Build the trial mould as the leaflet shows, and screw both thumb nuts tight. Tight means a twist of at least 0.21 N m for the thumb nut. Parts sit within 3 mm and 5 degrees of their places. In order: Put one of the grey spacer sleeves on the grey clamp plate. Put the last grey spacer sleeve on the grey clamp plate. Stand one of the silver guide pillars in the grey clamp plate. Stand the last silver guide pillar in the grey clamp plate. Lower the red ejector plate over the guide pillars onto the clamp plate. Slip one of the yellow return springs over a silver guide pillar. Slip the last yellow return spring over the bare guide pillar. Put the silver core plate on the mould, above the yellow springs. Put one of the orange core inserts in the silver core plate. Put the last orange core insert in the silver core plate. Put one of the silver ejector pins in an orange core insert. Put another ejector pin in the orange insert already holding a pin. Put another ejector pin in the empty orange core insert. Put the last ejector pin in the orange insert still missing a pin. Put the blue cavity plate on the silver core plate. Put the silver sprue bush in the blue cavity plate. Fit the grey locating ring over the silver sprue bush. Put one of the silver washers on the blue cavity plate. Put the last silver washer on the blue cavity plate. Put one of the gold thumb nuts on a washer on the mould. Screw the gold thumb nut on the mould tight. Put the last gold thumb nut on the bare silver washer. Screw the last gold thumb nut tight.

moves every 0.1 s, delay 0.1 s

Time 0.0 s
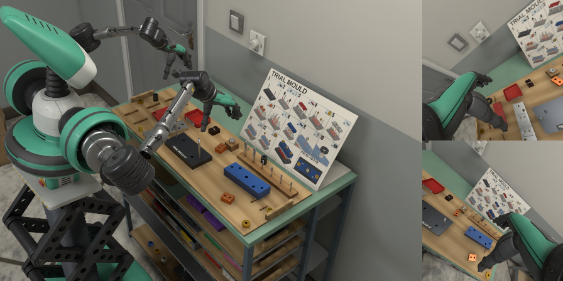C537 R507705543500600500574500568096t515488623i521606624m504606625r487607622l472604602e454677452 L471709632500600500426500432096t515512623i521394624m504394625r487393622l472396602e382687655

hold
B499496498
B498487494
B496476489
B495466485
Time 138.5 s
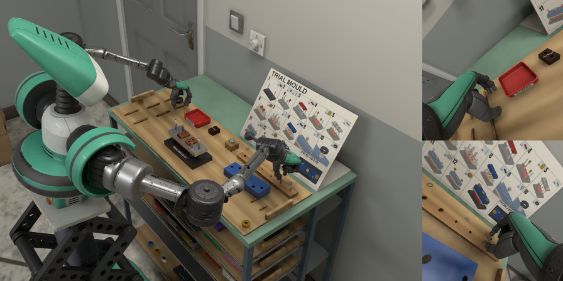C537 R564764546501600501573498568006t515532624i516562625m507543574r490540566l479539560e498711458 L470763657500600500420500439038t515480625i524427625m506427625r490460566l478461559e368693646

Rt500503500i500496500
Rt500503500i501496500
Rt500503500i501496500
Rt500503500i501496500
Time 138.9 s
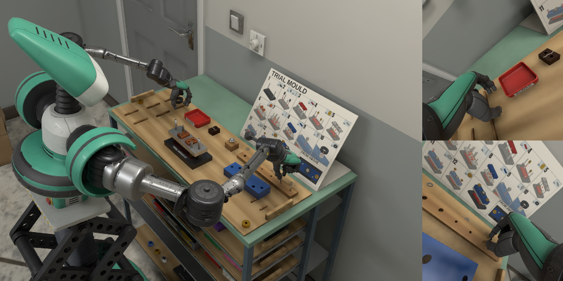C537 R564764546501600501573498568000t515535624i516558625m507543574r490540566l479539560e498711458 L470763657500600500420500439038t515480625i524427625m506427625r490460566l478461559e368693646

Rt500503500i500496500
Rt499500500i500499500
Rt500502499i500497499m500500499r500500499l500500498
Rt500503499m500500497r500500498
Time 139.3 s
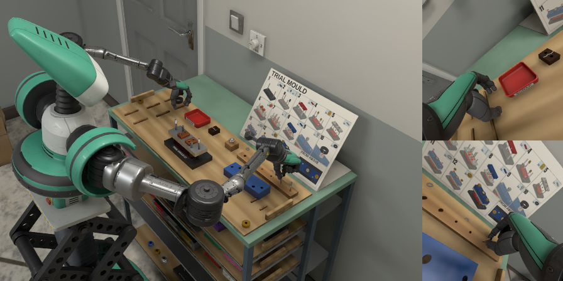C537 R564764546502600501573498568000t515537624i516555626m507543574r490540566l479539560e498711458 L470763657500600500420500439038t515480625i524427625m506427625r490460566l478461559e368693646

Rt501505499i501496499r500500497l500500497
Rm500500497
Rr499501498l500500498
Rt500504499
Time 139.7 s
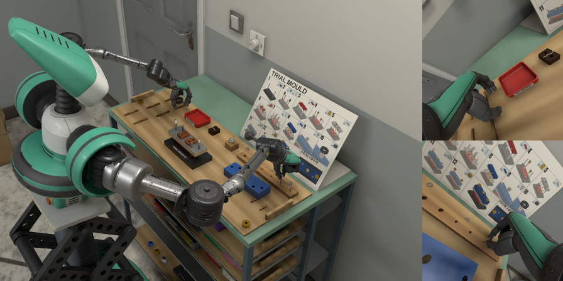C537 R564764546502600501573498568000t515537624i517555626m507543571r491540563l479540557e498711458 L470763657500600500420500439038t515480625i524427625m506427625r490460566l478461559e368693646

Rm500500499
R500497500
R500491500
R498483501
R494475502
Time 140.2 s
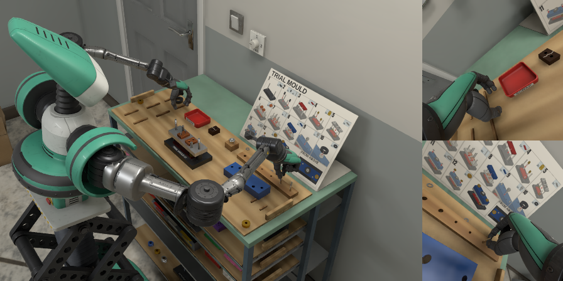C537 R564763546501600501573498568000t515537624i517555626m507543569r490541562l478540556e498710458 L470763657500600500420500439038t515480625i524427625m506427625r490460566l478461559e368693646

R484472507e499490496
R469475515e499490496
R458480521e500493499
R453483524500500500500e501495502
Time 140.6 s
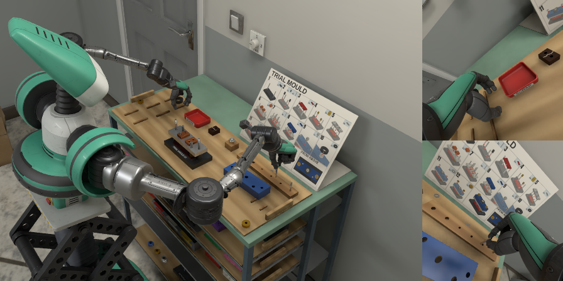C537 R557753549502600501573498568000t515537624i517555626m507543569r490541562l478540556e498707457 L470763657500600500420500439038t515480625i524427625m506427625r490460566l478461559e368693646

R451483524
R450484524
R451483524
R452483524
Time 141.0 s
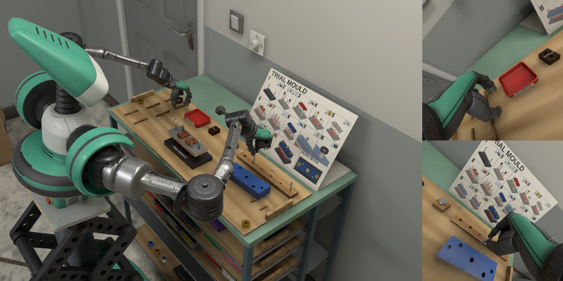C537 R538746559502600502573497568000t515537624i517555626m507543569r490541562l478540556e499705458 L470763657500600500420500439038t515480625i524427625m506427625r490460566l478461559e368693646

R452483525
R451484524e507492523
R451483524
R451483524
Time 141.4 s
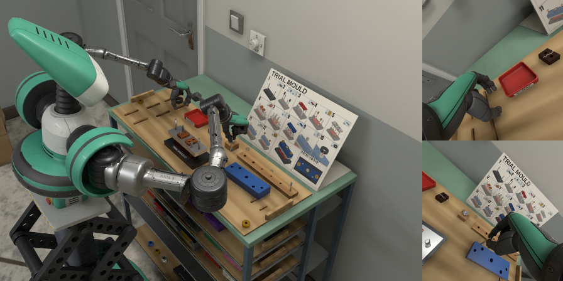C537 R518739569502600502573497568000t515537624i517555626m507543569r490541562l478540556e501703466 L470763657500600500420500439038t515480625i524427625m506427625r490460566l478461559e368693646

R451485524
R451488524
R454496523e502492538
R458510521t502504499
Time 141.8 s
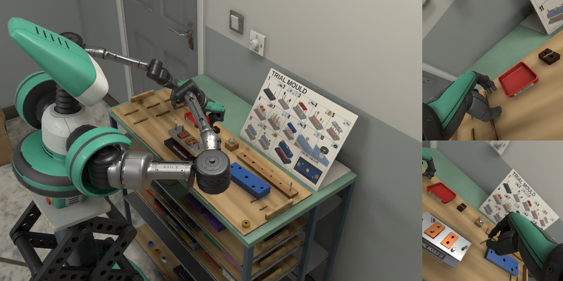C537 R498733579502600502573497568000t515537624i517555626m507543569r490541562l478540556e504701480 L470763657500600500420500439038t515480625i524427625m506427625r490460566l478461559e368693646

R466520517
R476521512
R485516507
R491510503
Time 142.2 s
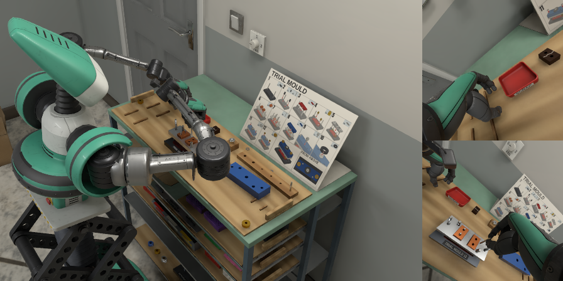C537 R484739586502600502573498568000t516537624i517555626m507543569r490541562l478540556e504701492 L470763657500600500420500439038t515480625i524427625m506427625r490460566l478461559e368693646

R496505502
hold
R500500500
hold
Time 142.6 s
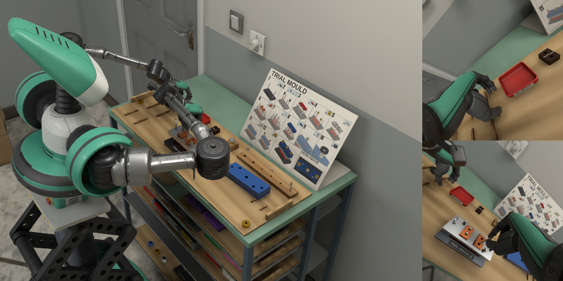C537 R482742587502600502573498568000t516537624i517555626m507543569r490541562l478540556e504702494 L470763657500600500420500439038t515480625i524427625m506427625r490460566l478461559e368693646

Rt500503499
hold
hold
hold
R499501500
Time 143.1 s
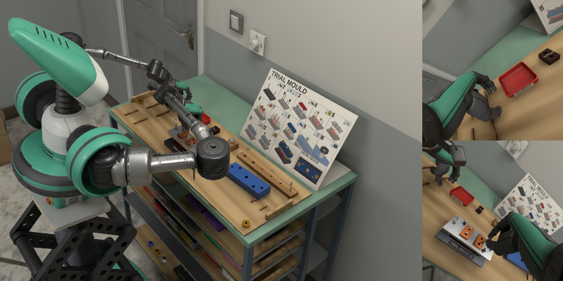C537 R482742587502600502573498568000t516537624i517555626m507543569r490541562l478540556e504702494 L470763657500600500420500439038t515480625i524427625m506427625r490460566l478461559e368693646

R499503499501500498500
R499505499502500497500
R499506498503500497500
R499505499
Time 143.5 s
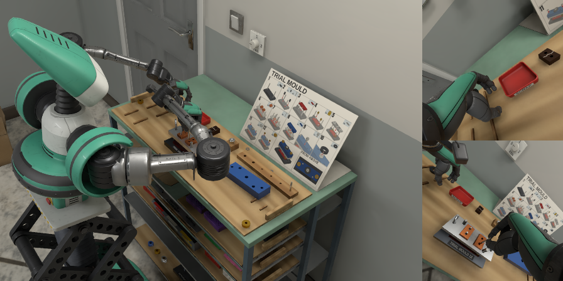C537 R481743587504600503573495568000t516537624i517555626m507543569r490541562l478540556e504703494 L470763657500600500420500439038t515480625i524427625m506427625r490460566l478461559e368693646

R500504499501500499500
R501503500
R501502500
R500502500
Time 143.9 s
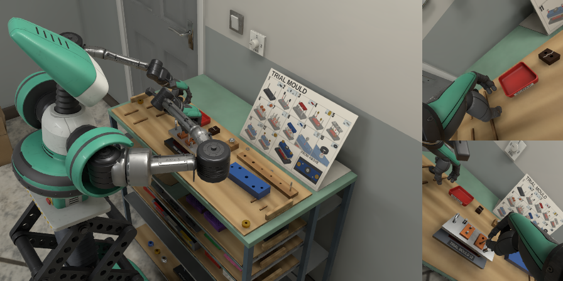C537 R482745587506600505573493568000t516537624i517555626m507543569r490541562l478540556e504704493 L470763657500600500420500439038t515480625i524427625m506427625r490460566l478461559e368693646

hold
R500502500
hold
R500502500
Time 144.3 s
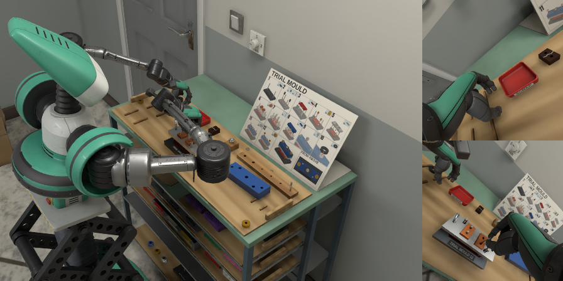C537 R482746587506600505573493568000t516537624i517555626m507543569r490541562l478540556e504704493 L470763657500600500420500439038t515480625i524427625m506427625r490460566l478461559e368693646

R499503500
hold
R500501500
hold
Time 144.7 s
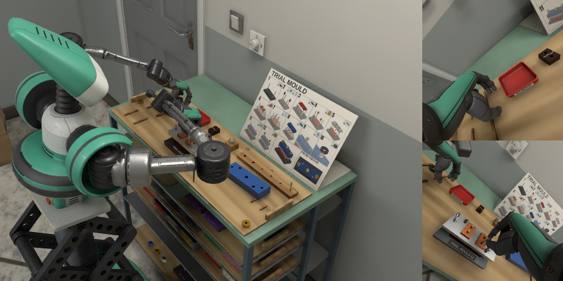C537 R481747587506600505573493568000t516537624i517555626m507543569r490541562l478540556e504705493 L470763657500600500420500439038t515480625i524427625m506427625r490460566l478461559e368693646

hold
R500501499
R500507500
R500513500e500503500
R500517501e500504500
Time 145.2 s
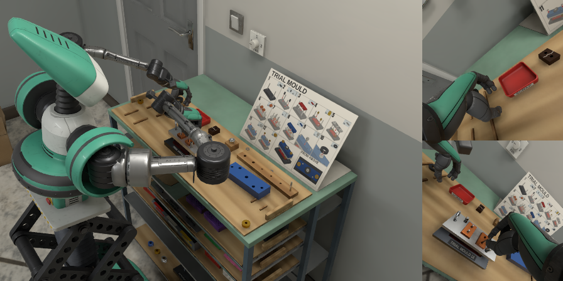C537 R482749587506600505573493568000t516537624i517555626m507543569r490541562l478540556e504706493 L470763657500600500420500439038t515480625i524427625m506427625r490460566l478461559e368693646

R500517500
R500513500
R500509500
Rt499504499
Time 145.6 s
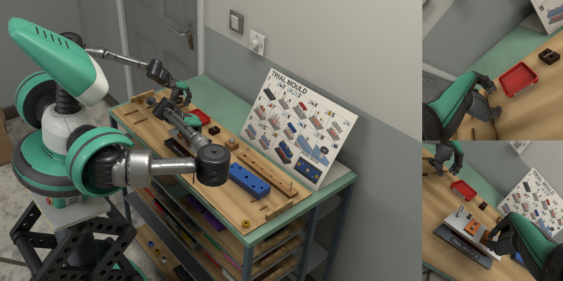C537 R482755587506600505573493568000t516537624i517555626m507543569r490541562l478540556e504708493 L470763657500600500420500439038t515480625i524427625m506427625r490460566l478461559e368693646

hold
hold
R500500500500502500500t500502499i500498499
Rt501500500i500499500
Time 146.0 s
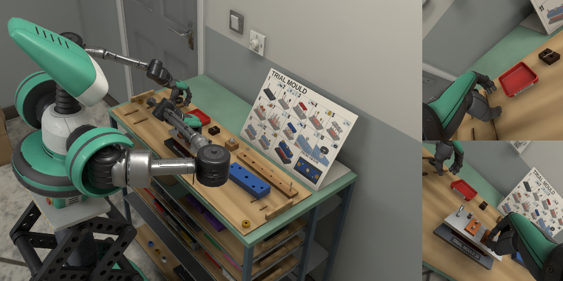C537 R482756587506600505573493568000t515537624i517555626m507543569r490541562l478540556e504708493 L470763657500600500420500439038t515480625i524427625m506427625r490460566l478461559e368693646

Rt501499500i500501500
R500499500500499500500t500498500i500502500
R500494499500498500500t500497500i500503500
R502486498t500497500i500503500
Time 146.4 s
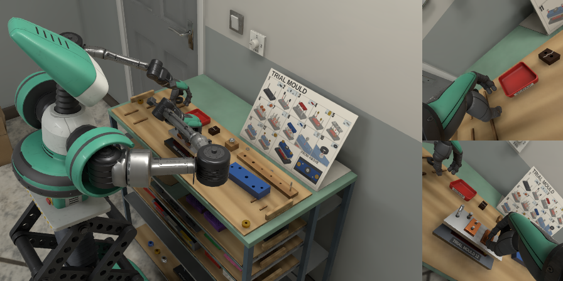C537 R482755587505600505574493567000t516535624i517556626m507543569r490541562l478540556e504708493 L470763657500600500420500439038t515480625i524427625m506427625r490460566l478461559e368693646

R509475494500499500500t500494500i499508500m500500502r500500502l500500501
R519469489500498500500t500496500m500500503l500500502
R533473481500497501500i499505500l501499502e501487463
R543484475500496501500m500500502r500500502l500500502
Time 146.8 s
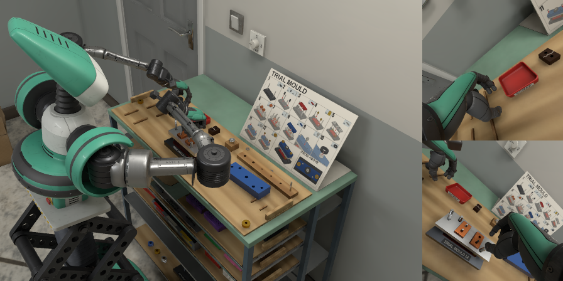C537 R485747585506600505572493569008t516530624i516562626m507543571r490541563l478540557e504705488 L470763657500600500420500439038t515480625i524427625m506427625r490460566l478461559e368693646

R549496472499496501500t499500500i499500500m500500502
R550505472499496501500r500500502l500500501
R550510472499496501500l501500501
R549511472500496500500
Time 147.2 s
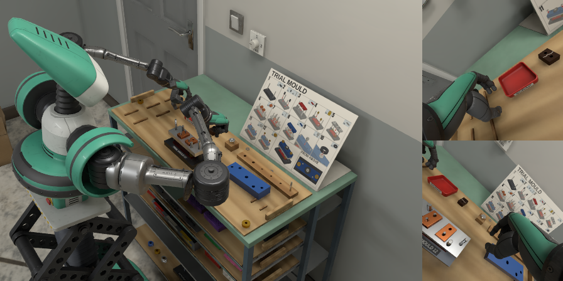C537 R507745573504600504568495573009t515530624i515564626m507543574r490541565l478539559e502704470 L470763657500600500420500439038t515480625i524427625m506427625r490460566l478461559e368693646

R549510472500496500500e489500467
R549510472500496500500
R550510472500496500500
R549511472499496501500
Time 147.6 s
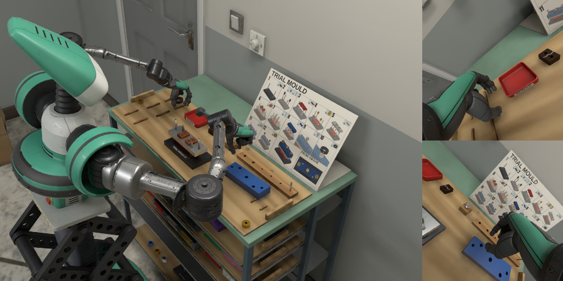C537 R526749562503600504563495577009t515530624i515564626m507543574r490541566l479539560e498705457 L470763657500600500420500439038t515480625i524427625m506427625r490460566l478461559e368693646

R550510472499496501500
R549510472499496500500
R549510472500496500500
R549510472500496500500
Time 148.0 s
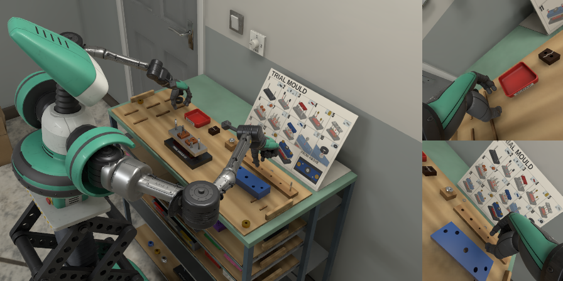C537 R547754550502600502559497581009t515530624i515564626m507543574r490541566l479539560e496706452 L470763657500600500420500439038t515480625i524427625m506427625r490460566l478461559e368693646

R548510473500496500500
R545510475499496500500e505502510
R536507480499497499500e505500510
R526504485500498499500
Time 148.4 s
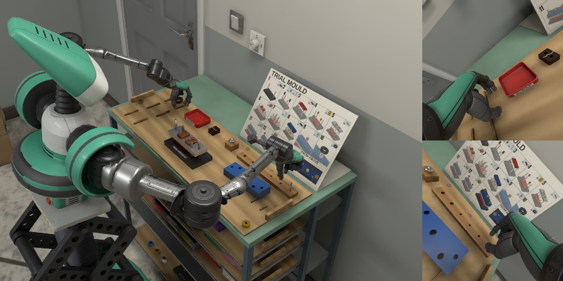C537 R566758539500600502554498584009t515530624i515564626m507543574r490541566l479539560e497708454 L470763657500600500420500439038t515480625i524427625m506427625r490460566l478461559e368693646

R513502492
hold
hold
hold
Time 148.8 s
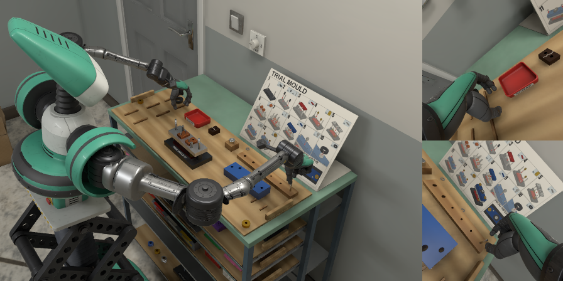C537 R571759537501600502553498585009t515530624i515564626m507543574r490541566l479539560e498708456 L470763657500600500420500439038t515480625i524427625m506427625r490460566l478461559e368693646

hold
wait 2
R500505501499500500500
R501511501
R501514501
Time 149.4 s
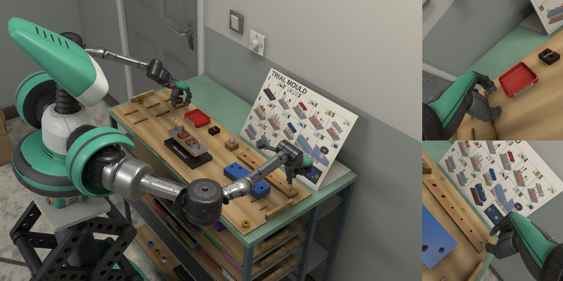C537 R571759537501600502553498585009t515530624i515564626m507543574r490541566l479539560e498708457 L470763657500600500420500439038t515480625i524427625m506427625r490460566l478461559e368693646

R501511500
R500506500
hold
hold
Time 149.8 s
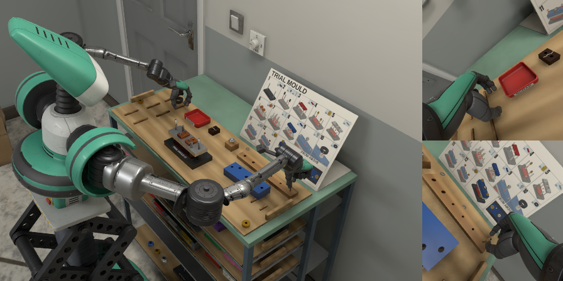C537 R571764537501600501553499585009t515530624i515564626m507543574r490541566l479539560e498709457 L470763657500600500420500439038t515480625i524427625m506427625r490460566l478461559e368693646

hold
R500500500
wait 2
Rt500505500i501494500
hold
Rt500505500i501493500
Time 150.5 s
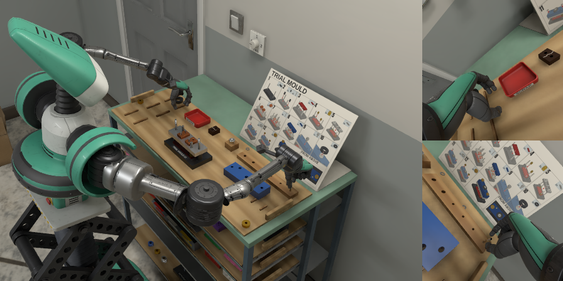C537 R571764537501600501553499585006t515532624i516561626m507543574r490541566l479539560e498710458 L470763657500600500420500439038t515480625i524427625m506427625r490460566l478461559e368693646

Rt500505500i500493500
Rt500505500i500494500
Rt500505500i501494499
Rt500502499
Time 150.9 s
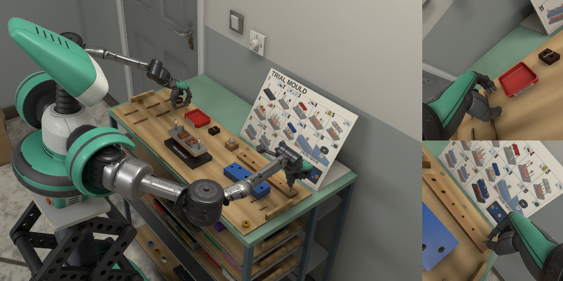C537 R571764537501600501553498585000t515537625i516555627m507543574r490541566l479539560e498710458 L470763657500600500420500439038t515480625i524427625m506427625r490460566l478461559e368693646

Rt501504498i501493498m500500499r500500498l500500499
Ri501494498m500500497r500500497l500500498
Rl500500497
Ri501496499m500500497r500500497
